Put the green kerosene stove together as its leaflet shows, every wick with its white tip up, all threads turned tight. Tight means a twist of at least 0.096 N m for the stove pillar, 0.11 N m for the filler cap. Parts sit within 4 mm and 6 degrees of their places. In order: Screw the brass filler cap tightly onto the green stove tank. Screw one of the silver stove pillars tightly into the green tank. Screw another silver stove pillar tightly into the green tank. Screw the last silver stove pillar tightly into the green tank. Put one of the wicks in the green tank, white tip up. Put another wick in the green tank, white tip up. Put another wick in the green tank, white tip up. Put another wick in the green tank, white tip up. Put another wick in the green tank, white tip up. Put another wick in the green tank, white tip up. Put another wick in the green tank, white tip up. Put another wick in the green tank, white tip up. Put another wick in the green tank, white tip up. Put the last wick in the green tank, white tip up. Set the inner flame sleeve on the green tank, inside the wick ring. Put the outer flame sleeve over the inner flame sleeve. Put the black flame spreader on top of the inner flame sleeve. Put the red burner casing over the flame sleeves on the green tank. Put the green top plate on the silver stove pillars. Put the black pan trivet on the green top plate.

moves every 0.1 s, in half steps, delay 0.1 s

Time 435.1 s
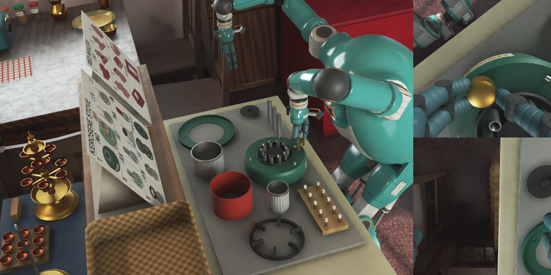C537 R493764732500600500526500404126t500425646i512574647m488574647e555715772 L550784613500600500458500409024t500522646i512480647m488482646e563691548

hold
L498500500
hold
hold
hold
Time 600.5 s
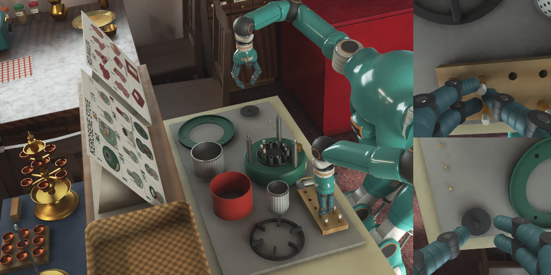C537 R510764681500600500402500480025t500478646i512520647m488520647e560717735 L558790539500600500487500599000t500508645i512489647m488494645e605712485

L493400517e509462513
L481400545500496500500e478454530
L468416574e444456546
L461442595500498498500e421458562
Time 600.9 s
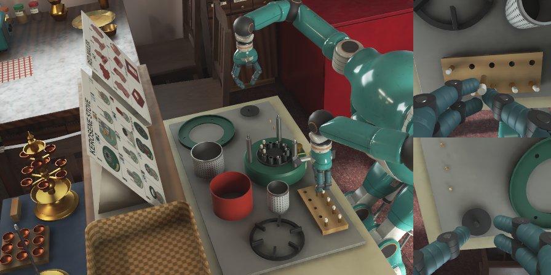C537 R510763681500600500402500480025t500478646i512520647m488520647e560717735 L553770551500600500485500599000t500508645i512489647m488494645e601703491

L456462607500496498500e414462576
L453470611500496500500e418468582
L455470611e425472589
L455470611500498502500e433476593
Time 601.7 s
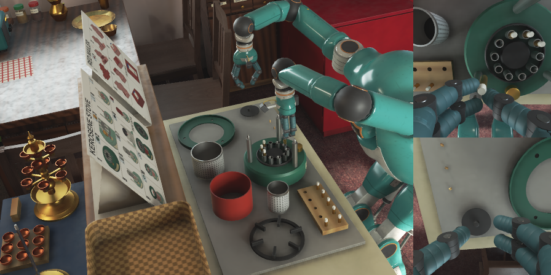C537 R510764681500600500402500480025t500478646i512520647m488520647e560717735 L533757601500600500481500598000t500508645i512489647m488494645e570692533

L458500605500496500500
L466544582500496500500
L478582554502496502500e472536552
L488586525
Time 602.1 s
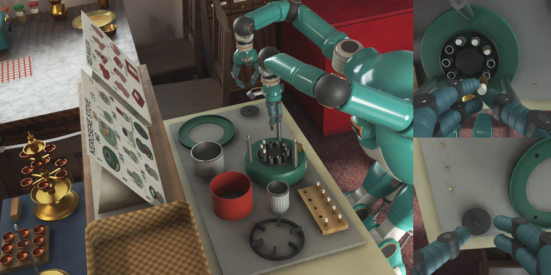C537 R510764681500600500402500480025t500478646i512520647m488520647e560717735 L526768617500600500478501598000t500508645i512489647m488494645e562698551

L498564506
L500534498
L500510498
hold
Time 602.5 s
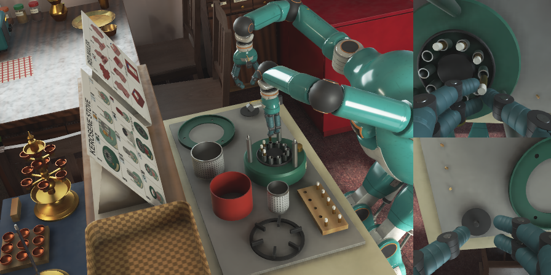C537 R510764681500600500402500480025t500478646i512520647m488520647e560717735 L526775617500600500478500598000t500508645i512489647m488494645e561702552

L500500498500498500500
hold
L500500500500500500500
Lt500498499i500506497
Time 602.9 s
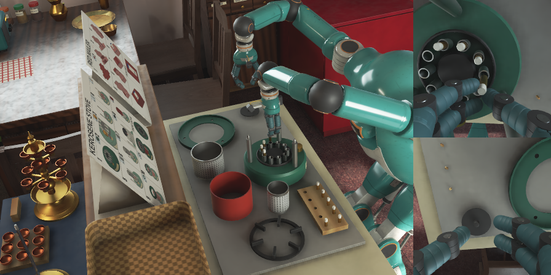C537 R510764681500600500402500480025t500478646i512520647m488520647e560717735 L526775617500600500477500597000t500508645i512489647m488494645e561702552

L500506500
L498514498
L498524498
L500528500
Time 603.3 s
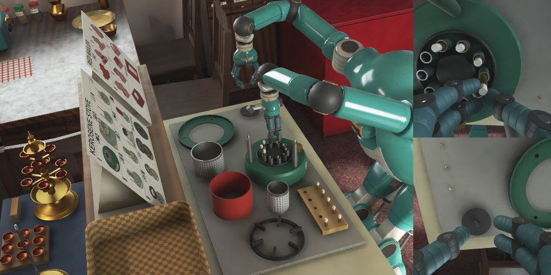C537 R510764681500600500402500480025t500478646i512520647m488520647e560717735 L526778616500600500477500597000t500509645i512490646m488494645e560703552

L502528504
L504526506
L504516504
hold
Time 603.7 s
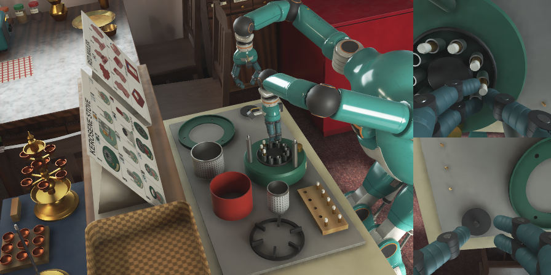C537 R510764681500600500402500480025t500478646i512520647m488520647e560717735 L527783617500600500477500597000t500509645i512490646m488494645e559706552

hold
Lt500497499i500504499
L500498500t500499500i500501500
L500496500t500501500i500499500m500499500
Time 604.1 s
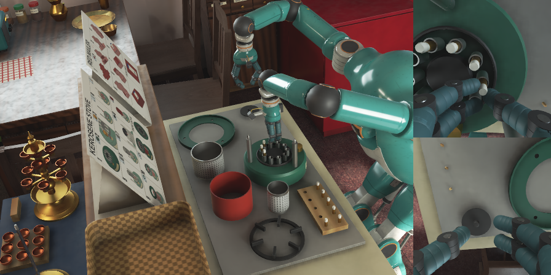C537 R510764681500600500402500480025t500478646i512520647m488520647e560717735 L527783617500600500477500597001t500509645i512490647m488494645e559706552

L500494500t500502500i500498500m500497500
L500478500t500504499i500497499m500496500
L500456500t500504499i500496499m500495500
L500424500500502500500t500504500i500497500m500496500
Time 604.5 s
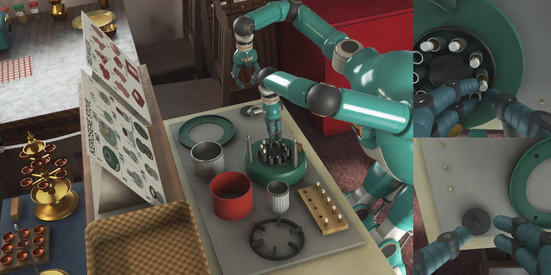C537 R510764681500600500402500480025t500478646i512520647m488520647e560717735 L527777617500600500477500597008t500513645i512487646m488490645e560703552

L500400494500504500500m500496501e524452496
L510400469m500497501
L523420442500502500500
L533462414500504500500t500501500
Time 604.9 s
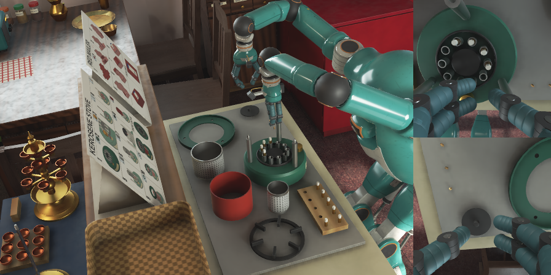C537 R510764681500600500402500480025t500478646i512520647m488520647e560717735 L530756608499600500480499598013t500515645i512485646m488486646e566693545

L538502399m500499500
L540522395498502498500
L540528395498502498500e543504403
L540530395e551508404
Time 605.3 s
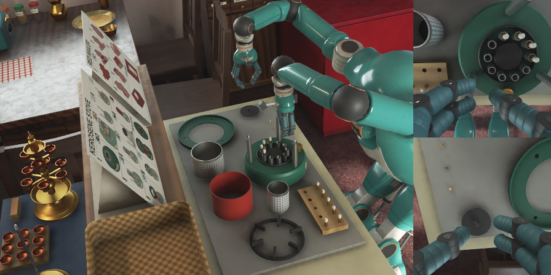C537 R510764681500600500402500480025t500478646i512520647m488520647e560717735 L538760588500600500482500598014t500516645i512485646m488486646e574693523

L540528395500502500500e555516406
L540530395500504500500e561520410
L540530395e567524415
L540528397498502498500e572528419
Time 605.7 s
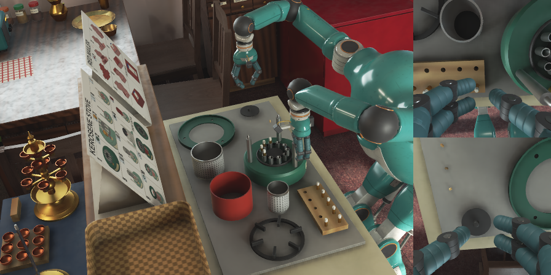C537 R510763681500600500402500480025t500478646i512520647m488520647e560717735 L548767562499600500484499599014t500516645i512485646m488486646e588698502

L540528397498502498500e578530428
L540530395e585534432
L540534397500502500500e589536441
L535552408500504500500
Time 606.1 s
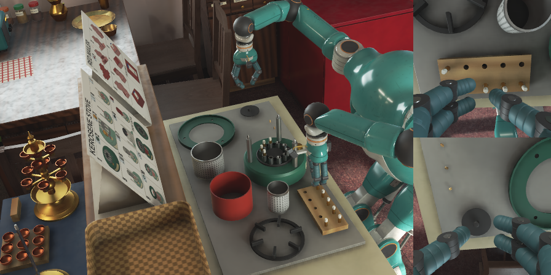C537 R510763681500600500402500480025t500478646i512520647m488520647e560717735 L556774541500600500485500599014t500516645i512485646m488486646e607705487

L530572424
L520584449498502500500
L510586473500502500500
L503570490500502500500
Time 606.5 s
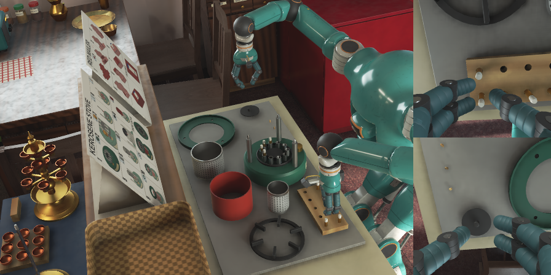C537 R510764681500600500402500480025t500478646i512520647m488520647e560717735 L561791529500600500487500599014t500516645i512485646m488486646e615713481

L500546500
L500522502
L500506500
hold
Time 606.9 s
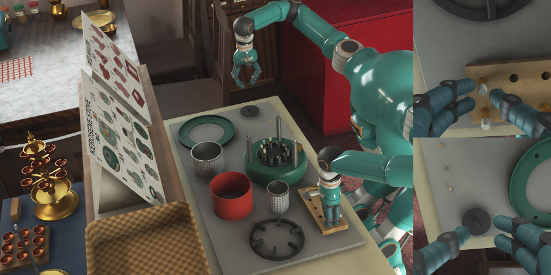C537 R510764681500600500402500480025t500478646i512520647m488520647e560717735 L561798529500600500488500599014t500516645i512485646m488486646e613715481

L500500500
Lt500496500i500504500m500503500
Lm500504500
Lt500496500i500505500
Lt500496500i500505500m500504500
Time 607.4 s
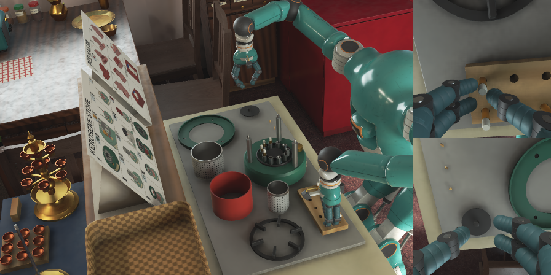C537 R510764681500600500402500480025t500478646i512520647m488520647e560717735 L561798529500600500487500599007t500512645i512489647m488489646e613715481

Lt500496500i500505500m500504500
Lt500501500i500501500m500504500
Lt500501500i500500499m500504500
Lt500498499i500502499m500499500
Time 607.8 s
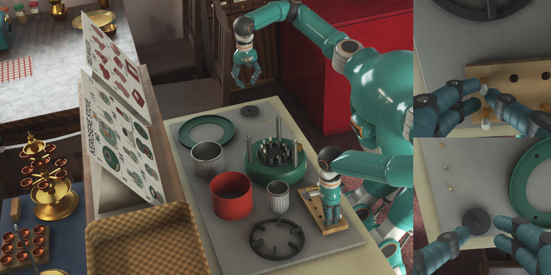C537 R510764681500600500402500480025t500478646i512520647m488520647e560717735 L561798529500600500487500599004t500512646i512490647m488493646e613715481

Lt500494498i500504499m500501499
hold
L500496500i500505499
L500478500t500497499i500505498
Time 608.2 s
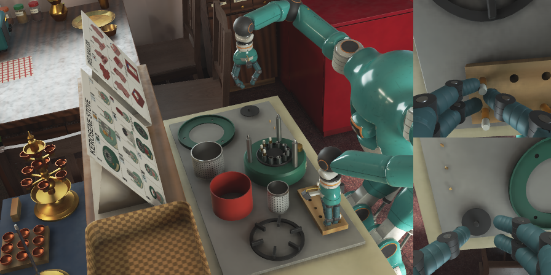C537 R510764681500600500402500480025t500478646i512520647m488520647e560717735 L561797529500600500487500599001t500510645i512490647m488493646e613715481

L500454500500496500500e514480503
L500422500500492500500
L498398502500490500500
L495388512500488500500
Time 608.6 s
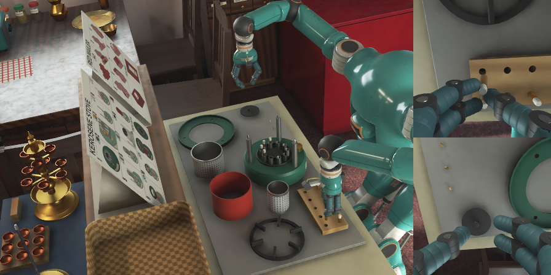C537 R510764681500600500402500480025t500478646i512520647m488520647e560717735 L560781529499600500482500598001t500510645i512490647m488494646e618711482

L492390529500488498500
L481408559498486498500e456452531
L471432586498486498500e430446545
L466454604500488500500e418450556
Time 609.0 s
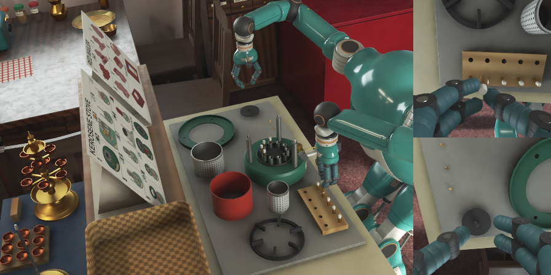C537 R510764681500600500402500480025t500478646i512520647m488520647e560717735 L557761541500600500472500596001t500510645i512490647m488494646e609701488

L466472610500488500500e415456564
L463478614500488500500e414460574
L463478614502488500500e420466582
L463478614502488500500e429468587
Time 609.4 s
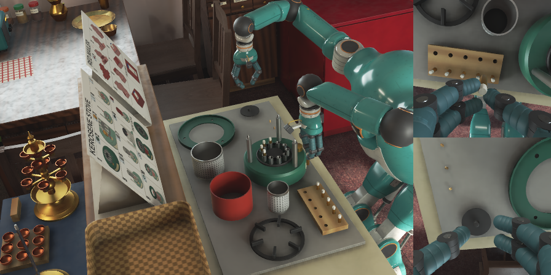C537 R510764681500600501402500480025t500478646i512520647m488520647e560717735 L549755566500600500464501593001t500510645i512490647m488494646e591692504

L463478614500488500500e429480591
L463478614500488502500e431494591
L463478614502490502500
L465480612502490500500
